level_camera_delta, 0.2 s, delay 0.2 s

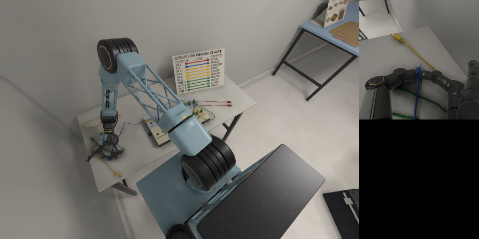R -449 963 307, -6 69 -72, -99 -11 -3, 7, tips 0 -18 156, 30 119 162, 0 13 159, -30 125 157. Base. Head -37 58. Camera 972, 0 85 53, 100 0 0

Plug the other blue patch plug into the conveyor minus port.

R501490500499500497493t500513493i500487509m500478487r500493506 B500500500
